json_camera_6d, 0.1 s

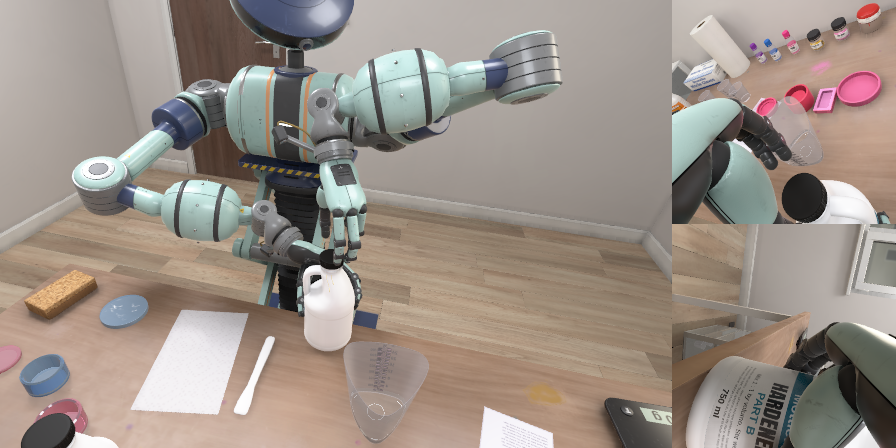R -14 158 733, 18 88 -44, 97 -9 22, 84, tips 15 -4 124, 21 94 125, 5 96 125, -13 95 122. L -4 33 644, -7 85 53, -38 -51 77, 60, tips 15 -9 124, 24 -85 126, 6 -85 125, -10 -40 66. Camera 1348, 5 -85 -53
{"right": {"position": [-0.014, 0.158, 0.733], "rotation": [-0.157, 0.469, 0.869, 0.971, -0.088, 0.222], "gripper": 0.084, "thumb": [0.015, -0.004, 0.124], "index": [0.021, 0.094, 0.125], "middle": [0.005, 0.096, 0.125], "ring": [-0.013, 0.095, 0.122]}, "left": {"position": [-0.004, 0.033, 0.644], "rotation": [-0.924, 0.143, -0.355, -0.376, -0.513, 0.771], "gripper": 0.060, "thumb": [0.015, -0.009, 0.124], "index": [0.024, -0.085, 0.126], "middle": [0.006, -0.085, 0.125], "ring": [-0.010, -0.040, 0.066]}}

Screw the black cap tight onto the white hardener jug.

{"right": {"position": [-0.014, 0.158, 0.733], "rotation": [-0.158, 0.472, 0.868, 0.971, -0.087, 0.224], "gripper": 0.069, "thumb": [0.015, 0.028, 0.124], "index": [0.021, 0.078, 0.126], "middle": [0.006, 0.086, 0.125], "ring": [-0.013, 0.091, 0.122]}, "left": {"position": [-0.004, 0.033, 0.645], "rotation": [-0.854, 0.229, -0.467, -0.516, -0.482, 0.708], "gripper": 0.061, "thumb": [0.015, -0.009, 0.124], "index": [0.024, -0.084, 0.125], "middle": [0.006, -0.085, 0.125], "ring": [-0.010, -0.040, 0.066]}}
